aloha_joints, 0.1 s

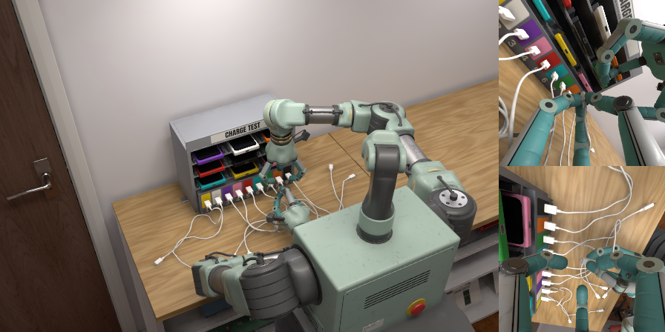R joints 88 19 -84 88 126 -119 -53, 535 -66 144, 3 -3 -100, -95 31 -3, 48, tips 0 -31 132, 27 15 133, -30 18 131. L joints 48 10 -98 107 -10 -114 -50, 514 -59 103, 99 -13 5, -4 4 100, 1, tips 0 13 145, 5 -4 144, -5 -4 145. Torso joints 392. Base. Camera -544 495 1253, 69 -30 -66, -42 -91 -3
[0.830, 0.175, -1.709, 1.876, -0.169, -1.991, -0.876, 0.01, 0.000, 0.013, 0.145, 0.005, -0.004, 0.144, -0.005, -0.004, 0.145, 1.536, 0.324, -1.461, 1.531, 2.196, -2.075, -0.921, 0.34, 0.000, -0.031, 0.132, 0.027, 0.015, 0.133, -0.030, 0.018, 0.131, 0.392, 0.000, 0.000, 0.000]

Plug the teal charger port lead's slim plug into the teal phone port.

[0.846, 0.310, -1.678, 1.985, -0.114, -1.992, -0.887, 0.33, 0.000, -0.022, 0.119, -0.031, 0.018, 0.102, 0.032, 0.019, 0.101, 1.565, 0.200, -1.489, 1.423, 2.220, -2.028, -0.776, 0.34, 0.000, -0.032, 0.133, 0.028, 0.015, 0.133, -0.028, 0.016, 0.132, 0.392, 0.000, 0.000, 0.000]
